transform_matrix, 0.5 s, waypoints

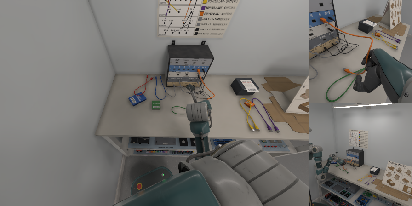R 349 -371 113, 47 -4 -88, -7 -100 1, 21, tips 16 22 106, 17 71 108, 6 44 75, -10 41 66, -22 39 60. Base. Camera 117 -30 633, 54 -21 -82, -37 -93 0
matrix: 0.879 -0.066 0.473 0.349 -0.054 -0.998 -0.039 -0.371 0.474 0.009 -0.880 0.113; gripper: 0.021; thumb: 0.016 0.022 0.106; index: 0.017 0.071 0.108; middle: 0.006 0.044 0.075; ring: -0.010 0.041 0.066; little: -0.022 0.039 0.060
base: 0.000 0.000 0.000

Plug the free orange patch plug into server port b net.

matrix: 0.869 -0.059 0.491 0.353 -0.050 -0.998 -0.032 -0.367 0.492 0.003 -0.871 0.113; thumb: 0.017 0.021 0.107; index: 0.016 0.072 0.107; little: -0.021 0.039 0.060
